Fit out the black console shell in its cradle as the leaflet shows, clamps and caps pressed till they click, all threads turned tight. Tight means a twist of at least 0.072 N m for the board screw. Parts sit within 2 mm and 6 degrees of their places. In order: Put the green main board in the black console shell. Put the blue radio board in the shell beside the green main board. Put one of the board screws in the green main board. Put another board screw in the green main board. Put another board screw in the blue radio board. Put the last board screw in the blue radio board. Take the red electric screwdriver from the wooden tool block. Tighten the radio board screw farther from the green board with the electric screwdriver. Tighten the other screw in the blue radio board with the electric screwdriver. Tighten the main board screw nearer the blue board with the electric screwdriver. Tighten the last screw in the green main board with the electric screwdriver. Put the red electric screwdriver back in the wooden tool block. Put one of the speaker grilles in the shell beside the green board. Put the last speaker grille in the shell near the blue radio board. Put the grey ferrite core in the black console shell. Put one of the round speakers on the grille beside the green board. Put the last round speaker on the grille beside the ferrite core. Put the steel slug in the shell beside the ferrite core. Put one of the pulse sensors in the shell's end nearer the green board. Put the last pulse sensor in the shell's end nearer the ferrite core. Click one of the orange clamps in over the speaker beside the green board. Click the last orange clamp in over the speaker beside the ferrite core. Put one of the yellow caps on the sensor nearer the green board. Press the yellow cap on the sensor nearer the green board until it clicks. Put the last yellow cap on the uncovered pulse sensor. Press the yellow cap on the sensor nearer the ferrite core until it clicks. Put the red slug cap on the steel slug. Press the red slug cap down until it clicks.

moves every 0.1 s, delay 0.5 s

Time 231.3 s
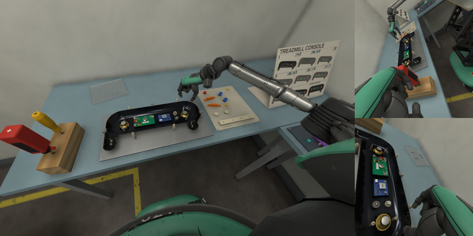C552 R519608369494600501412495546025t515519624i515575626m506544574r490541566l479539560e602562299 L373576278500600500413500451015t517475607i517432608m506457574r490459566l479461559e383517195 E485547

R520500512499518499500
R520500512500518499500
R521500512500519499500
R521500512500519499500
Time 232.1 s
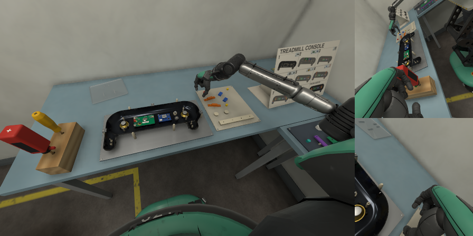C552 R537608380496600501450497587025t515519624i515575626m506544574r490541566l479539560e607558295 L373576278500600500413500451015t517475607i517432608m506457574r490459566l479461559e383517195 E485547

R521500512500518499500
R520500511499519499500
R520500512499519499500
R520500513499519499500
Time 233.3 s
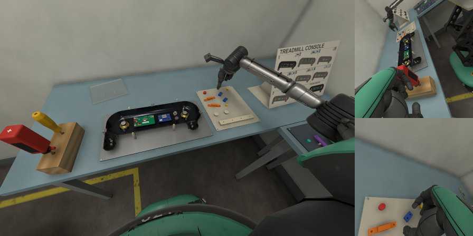C552 R565608396499600501533500594025t515519624i515575626m506544574r490541566l479539560e602560299 L373576278500600500413500451015t517475607i517432608m506457574r490459566l479461559e383517195 E485547

R500515500
R500505499
hold
hold
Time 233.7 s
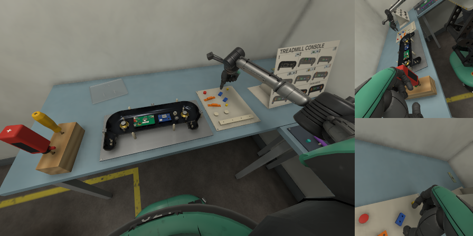C552 R573616401499600499558501582025t515519624i515575626m506544574r490541566l479539560e595563303 L373576278500600500413500451015t517475607i517432608m506457574r490459566l479461559e383517195 E485547

R500504501
R500509501
R500511500500501499500
R500510500
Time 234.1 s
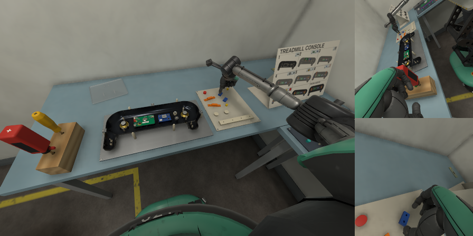C552 R573621401500600500558500581025t515519624i515575626m506544574r490541566l479539560e594564303 L373576278500600500413500451015t517475607i517432608m506457574r490459566l479461559e383517195 E485547

R499510500
R499509500
R500505500
hold
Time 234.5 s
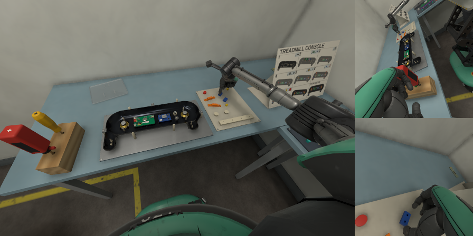C552 R574623401500600500558500581025t515519624i515575626m506544574r490541566l479539560e594565303 L373576278500600500413500451015t517475607i517432608m506457574r490459566l479461559e383517195 E485547

hold
Rt500504500i500496500
Rt500506500i500494500
Ri500494500
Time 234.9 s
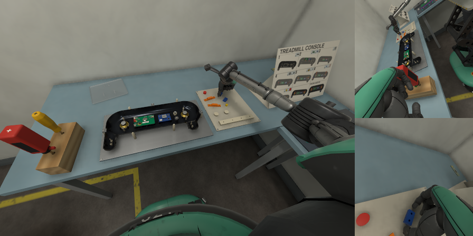C552 R573627401500600500559500581025t515519624i515575626m506544574r490541566l479539560e592567303 L373576278500600500413500451015t517475607i517432608m506457574r490459566l479461559e383517195 E485547

Rt500505500i500494500
Rt500504500i500494500
Rt500504500i500494500
Rt500502500i500496499
Rt501507498i501492497m500500498r500500498l500500498
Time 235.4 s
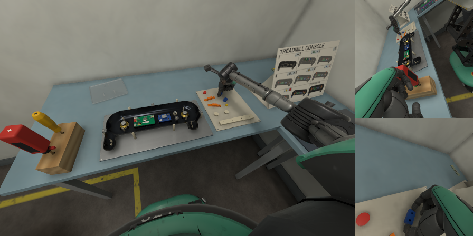C552 R573628401500600500559500581018t515524624i515570626m506544574r490541566l479539560e592567303 L373576278500600500413500451015t517475607i517432608m506457574r490459566l479461559e383517195 E485547

Rt501509498i501491497m500500497r500500497l501500497
Rt501511498i501490498
Rt501511498i501491498m500500497r500500497l501501497
R500498500m500500497r500500497
R500496500t500509498m500500497l500500498
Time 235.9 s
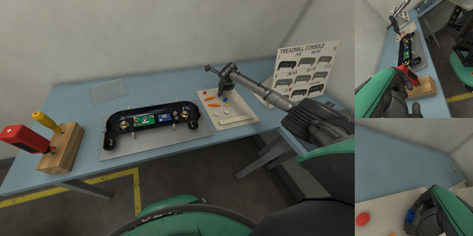C552 R573628401500600500559500581015t515525625i515567626m506544574r490541566l479539560e592567303 L373576278500600500413500451015t517475607i517432608m506457574r490459566l479461559e383517195 E485547

R500494500t500510498m500500497r500500497l500500498
R500490500
R500478500t501509498i502491498m500500497r500500497l500501498
R498466498m500500497l500501498e509487501
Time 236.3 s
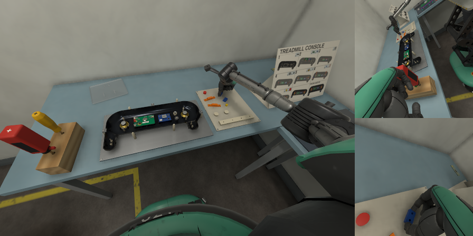C552 R573628401500600500559500581014t515526625i515566626m507544570r490541562l479540556e592567303 L373576278500600500413500451015t517475607i517432608m506457574r490459566l479461559e383517195 E485547

R490460493500498500500t502507498r499501498
R479462486500496500500i500493498m500501497
R466475479500494500500t502508498l500501499
R458490474499492500500r500501499
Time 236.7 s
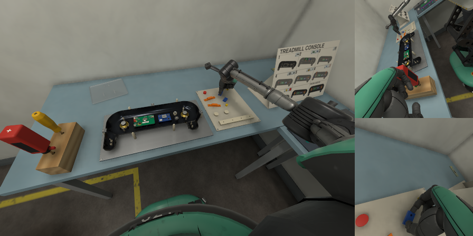C552 R573624401501600500559500581008t514529624i515562625m507544567r491540559l479540554e593566303 L373576278500600500413500451015t517475607i517432608m506457574r490459566l479461559e383517195 E485547

R454498471499491500500
R453500471499491500500e496504501
R453501471499492500500r500501499e493504503
R453500471499492500500
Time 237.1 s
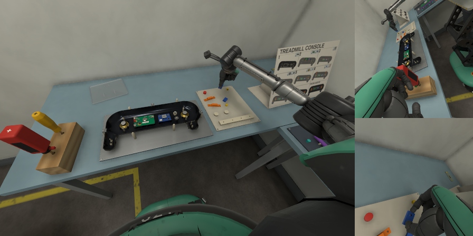C552 R567608397501600501556499583009t515529624i516561625m507545563r490541557l479541552e597561303 L373576278500600500413500451015t517475607i517432608m506457574r490459566l479461559e383517195 E485547

R454501471499491500500
R454501471499491500500
R454500471500492500500
R454500471500492501500e481506507
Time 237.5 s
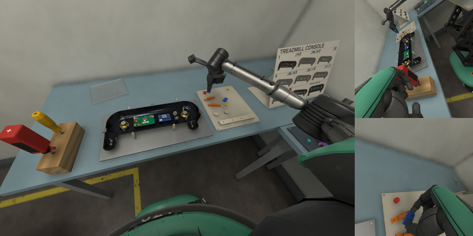C552 R547607385501600500544499590009t515529624i516561625m507545563r490542556l478542551e597563302 L373576278500600500413500451015t517475607i517432608m506457574r490459566l479461559e383517195 E485547

R454500471499492501500
R454499472499492500500
R455500471500491500500
R454500471500491500500
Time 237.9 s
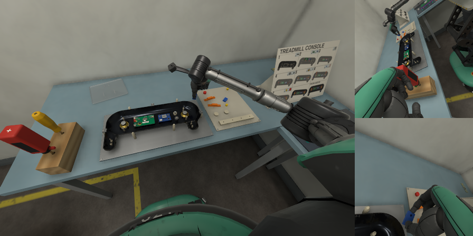C552 R527607372501600500533500594009t515529624i516561625m507545563r490543556l478542551e592566303 L373576278500600500413500451015t517475607i517432608m506457574r490459566l479461559e383517195 E485547

R454500471499492500500e469505506
R455499471499492500500e468503506
R455500471500491500500e467504504
R454500471500491500500e465504501
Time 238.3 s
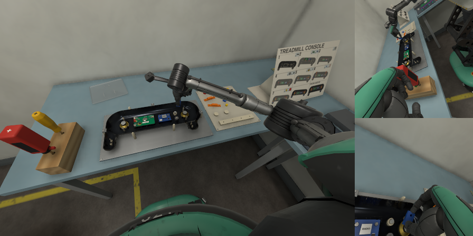C552 R506607360501600500521500598009t515529624i516561625m507545563r490543556l478542551e582570306 L373576278500600500413500451015t517475607i517432608m506457574r490459566l479461559e383517195 E485547

R454499472500492501500e463503500
R454499472500492501500e463502498
R455501471499492500500e462501497
R455499471500492500500
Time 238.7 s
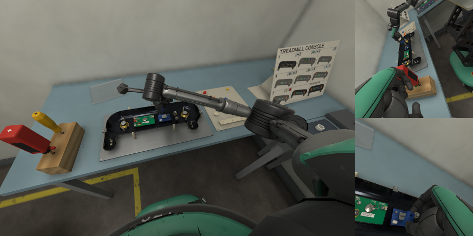C552 R486607347501600499508500600009t515529624i516561625m507545563r490543556l478542551e569572309 L373576278500600500413500451015t517475607i517432608m506457574r490459566l479461559e383517195 E485547

R455500471500491501500
R454500471500491501500
R456504472500492501500e464491493
R461510475500493500500e469482498
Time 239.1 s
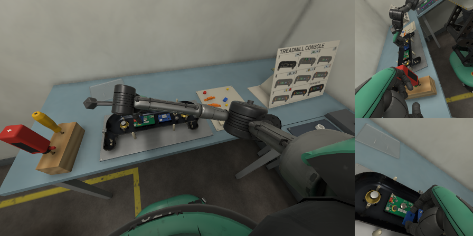C552 R466608335501600499496501600009t515529624i516561625m507545563r490543556l478542551e553574309 L373576278500600500413500451015t517475607i517432608m506457574r490459566l479461559e383517195 E485547

R477518485500496500500e482484501
R492521495e495492502
R500514500e501497502
hold
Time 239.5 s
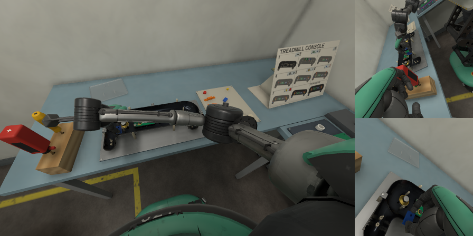C552 R443608321501600499481501598009t515529624i516561625m507545563r490543556l478542551e532572305 L373576278500600500413500451015t517475607i517432608m506457574r490459566l479461559e383517195 E485547

R501500500
hold
R500500500499500500500
R500500501495500500500e501495503
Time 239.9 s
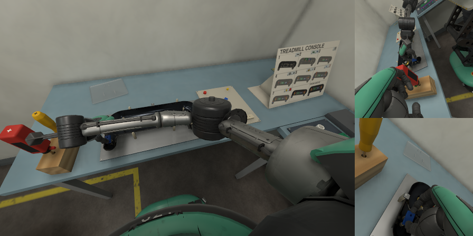C552 R437616317501600499478501598009t515529624i516561625m507545563r490543556l478542551e527567305 L373576278500600500413500451015t517475607i517432608m506457574r490459566l479461559e383517195 E485547

R501500503491501500500e501490506
R501500504487502500500e501488507
R501501504485503500500e501489506
R500500503489502500500e501491505
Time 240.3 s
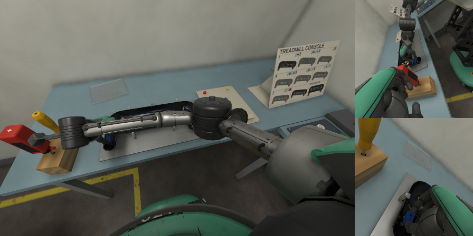C552 R437616317501600499478501598009t515529624i516561625m507545563r490543556l478542551e527567306 L373576278500600500413500451015t517475607i517432608m506457574r490459566l479461559e383517195 E485547

R500499503493501500500
hold
hold
hold
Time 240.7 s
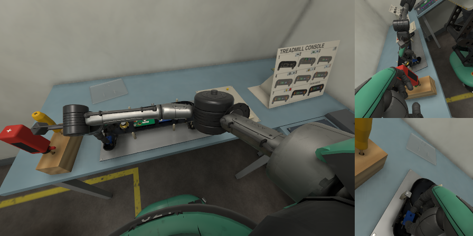C552 R437616318501599484480516597009t515529624i516561625m507545563r490543556l478542551e528564307 L373576278500600500413500451015t517475607i517432608m506457574r490459566l479461559e383517195 E485547

R501501500
R502502500
R501504500500501500500e501498500
R500506500
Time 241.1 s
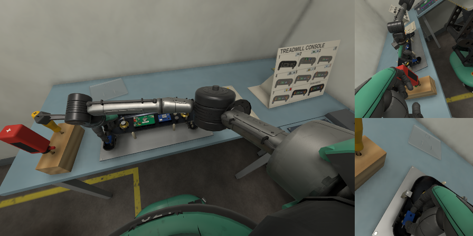C552 R437616318500597475481525595009t515529624i516561625m507545563r490543556l478542551e528562309 L373575278500600500413500451015t517475607i517432608m506457574r490459566l479461559e383517195 E485547

R500506500
R500507500
R500506500
R500504500
R501502500
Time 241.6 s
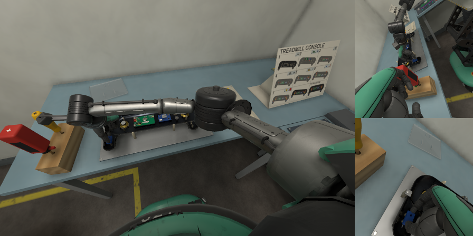C552 R438618318500597475482525595009t515529624i516561625m507545563r490543556l478542551e528562308 L373576278500600500413500451015t517475607i517432608m506457574r490459566l479461559e383517195 E485547

hold
hold
hold
Rt501504499i500497499
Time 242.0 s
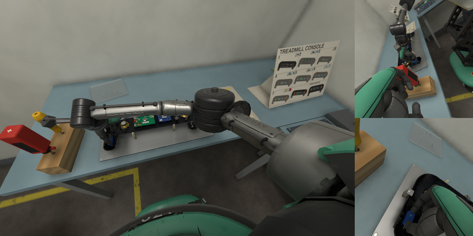C552 R438620318500597475482525595009t515529624i516561625m507545563r490543556l478542551e528563308 L373576279500600500413500451015t517475607i517432608m506457574r490459566l479461559e383517195 E485547

Rt500501500i500499500
Rt500499500i500501500
Rt500498500i500502500
Rt500497500i500503500
Rt500496500i500503500
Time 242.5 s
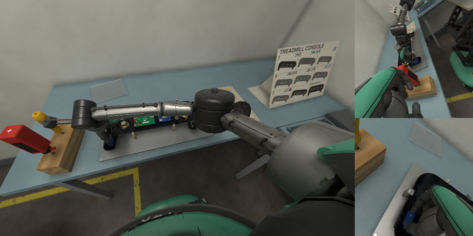C552 R438621318500597475482525595009t515529624i516561625m507545563r490543556l478542551e528563308 L373576279500600500413500451015t517475607i517432608m506457574r490459566l479461559e383517195 E485547

Rt500496500i500506500m500499504r500500503l500498502
Rm500499506r500499504l501497503
Ri499505500r500498507l500499504
Rm500500506l500499503
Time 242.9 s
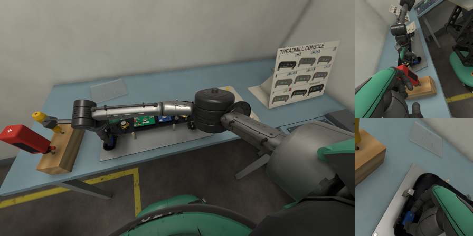C552 R438621318500597475482525595011t515527624i516563625m507545563r490543556l478542551e528563308 L373576279500600500413500451015t517475607i517432608m506457574r490459566l479461559e383517195 E485547

R500499499m499500506r500500504l500500502
R500498499m500500502r500500502l500500502
R500496500m500500502r500500502l501500502
R500494500m500500502
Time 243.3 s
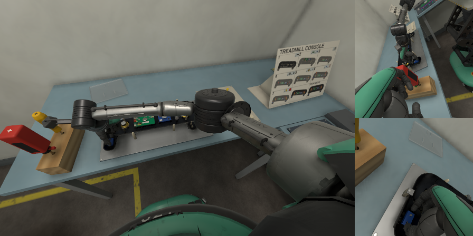C552 R438621318500597475482525595017t515524624i516568625m507544566r490542558l478540553e528563308 L373576279500600500413500451015t517475607i517432608m506457574r490459566l479461559e383517195 E485547

R501486501r500500502l500500502
R502473501l500500502e502482509
R512470506501502500500e510476514
R529477514501505499500e524484515
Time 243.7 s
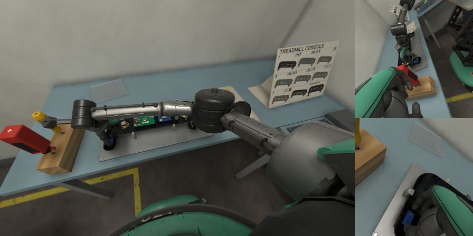C552 R438621318500597475482525595019t515523624i515571625m506544572r490541564l478539556e528563308 L373576279500600500413500451015t517475607i517432608m506457574r490459566l479461559e383517195 E485547

R541487521501507499500e535494514
R547495523502508499500e540498512
R548499524502509499500e541499509
R547500524502509498500e540499506
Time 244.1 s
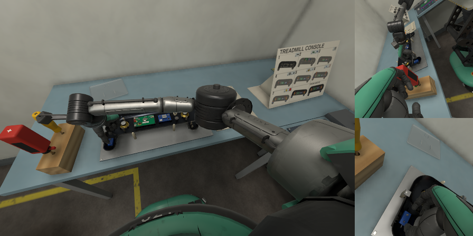C552 R438614318500597475482525595019t515523624i515571625m506544574r490541566l478539558e529559310 L373576278500600500413500451015t517475607i517432608m506457574r490459566l479461559e383517195 E485547

R547500523502508498500e539500503
R547500523502508498500e540498501
R548500524502508498500e539496499
R548500524502509499500e538496497
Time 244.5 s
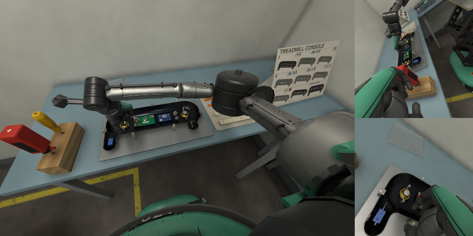C552 R456607327498598479494521597019t515523624i515571625m506544574r490541566l479539559e547555317 L373576278500600500413500451015t517475607i517432608m506457574r490459566l479461559e383517195 E485547

R547500524502509499500e537496495
R547500524502508498500e535495494
R547500523502508498500e534495492
R547500523502509499500e532499489
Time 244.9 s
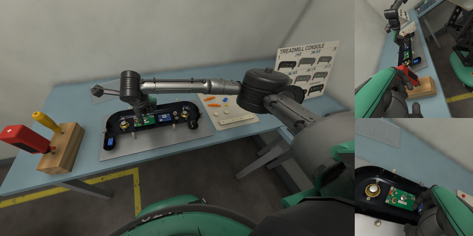C552 R477607338498598482506518598019t515523624i515571625m506544574r490541566l479539559e565554317 L373576279500600500413500451015t517475607i517432608m506457574r490459566l479461559e383517195 E485547

R546499523502509499500
R547500523502508498500
R547500524503508498500
R547500524503509499500
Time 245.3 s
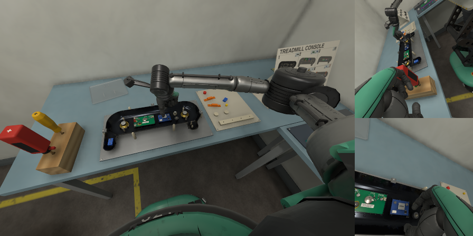C552 R495607347497599485518515597019t515523624i515571625m506544574r490541566l479539559e577552315 L373576278500600500413500451015t517475607i517432608m506457574r490459566l479461559e383517195 E485547

R547500524502509499500
R547500523502509499500e520492488
R547500523503508499500
R547499523503508498500
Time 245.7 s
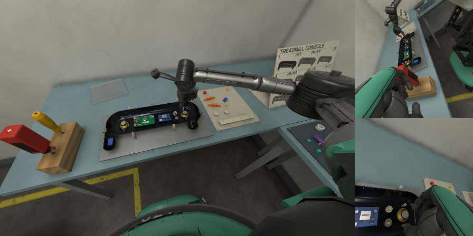C552 R516607357497599488530512594019t515523624i515571625m506544574r490541566l479539559e590552310 L373576278500600500413500451015t517475607i517432608m506457574r490459566l479461559e383517195 E485547

R547500523502509498500
R547500524502509499500
R547500524503509499500
R547500524503508499500
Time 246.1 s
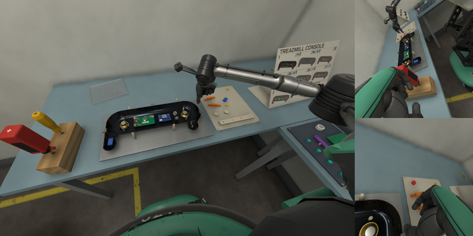C552 R537607368497600492543508590019t515523624i515571625m506544574r490541566l479539559e600549304 L373576278500600500413500451015t517475607i517432608m506457574r490459566l479461559e383517195 E485547

R542507521503508499500e504497497
R534521517502506499500
R522529511502504499500
R509529505
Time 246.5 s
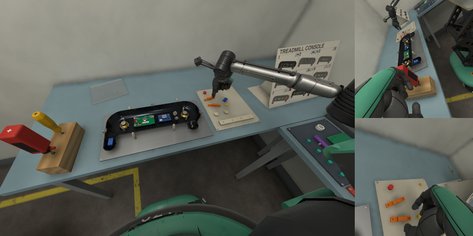C552 R560607379499600496556504583019t515523624i515571625m506544574r490541566l479539559e607548299 L373576278500600500413500451015t517475607i517432608m506457574r490459566l479461559e383517195 E485547

R501521500
R500509499
hold
hold
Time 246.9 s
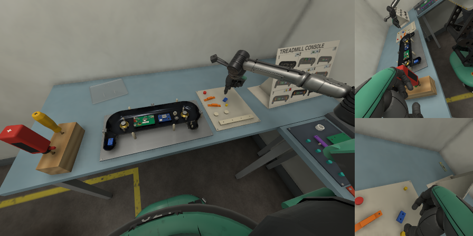C552 R576612387499600499563501577019t515523624i515571625m506544574r490541566l479539559e608547299 L373576279500600500413500451015t517475607i517432608m506457574r490459566l479461559e383517195 E485547

R499500500
R499502500t500496500i500504500
R499509501499500500500
R499517501
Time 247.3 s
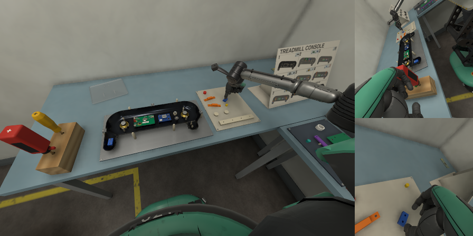C552 R578621388500600500565500576019t515523624i515571625m506544574r490541566l479539559e607550299 L373576278500600500413500451015t517475607i517432608m506457574r490459566l479461559e383517195 E485547

R499518501
R500514500
R500506500
hold
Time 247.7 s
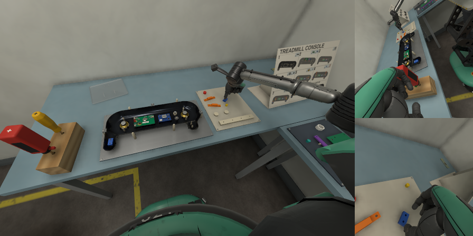C552 R578621389500600500565500576022t515521624i515573625m506544574r490541566l479539559e606551299 L373576278500600500413500451015t517475607i517432608m506457574r490459566l479461559e383517195 E485547

R500500500i500500501
hold
Rt500503500i500499500
Rt500505500i500495500
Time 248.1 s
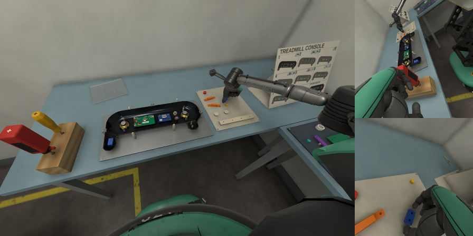C552 R578628389500600499565501576025t515519624i515575625m506544574r490541566l479539559e604553300 L373576278500600500413500451015t517475607i517432608m506457574r490459566l479461559e383517195 E485547

Ri500494500
Rt500504500i500495500
Rt500503500i500494500
Rt500503500i500494500
Rt500503500i500494500
Rt500504500
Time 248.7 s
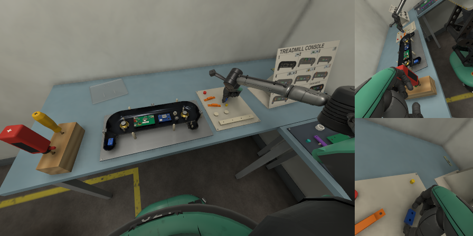C552 R578628389500600500565500576023t515521624i515574625m506544574r490541566l479539559e604553300 L373576278500600500413500451015t517475607i517432608m506457574r490459566l479461559e383517195 E485547

Rt500503500i501495499
Rt501507498i502491497m500500497r500500497l500500498
Rt501508498i502490497l501500497
Rt501510498i501489498m500500497r500500497
